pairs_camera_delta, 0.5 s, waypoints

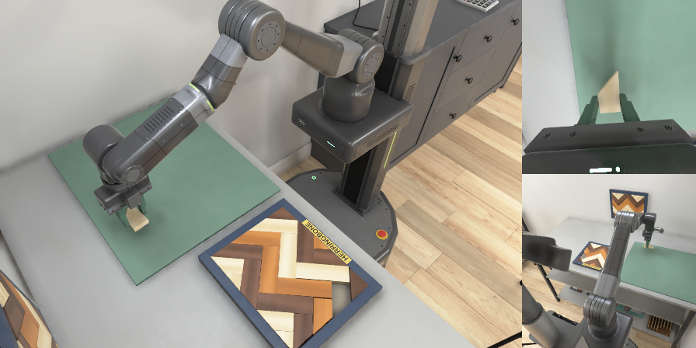R -303 99 965, 0 67 74, 70 -53 48, 38. Base. Camera 855, 0 -67 -74

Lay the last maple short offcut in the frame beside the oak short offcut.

position x=+133 y=+31 z=-40 rotation rx=+0.1 ry=-21.7 rz=-24.1 grip=-9 | base forward=+0 left=+0 turn_left=+0.0
